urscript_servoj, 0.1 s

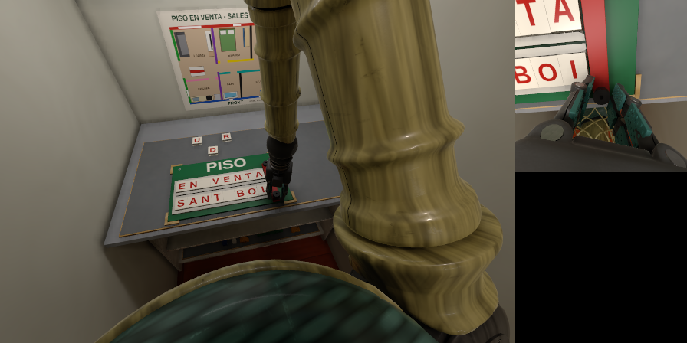R joints 145 -5 -11 139 57 -11 152, 483 -279 56, 0 -1 -100, -57 -82 0, 34. Torso joints 633. Head -25 48. Camera 122 -34 650, 61 -28 -74, -42 -91 0
servoj([2.5232, -0.0805, -0.1861, 2.4251, 0.9956, -0.1988, 2.6577])
rq_move(178)
set_torso([0.633])
set_head([-0.4361, 0.8386])

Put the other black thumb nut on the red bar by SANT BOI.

servoj([2.5231, -0.0785, -0.1856, 2.4253, 0.9966, -0.1975, 2.6576])
rq_move(172)
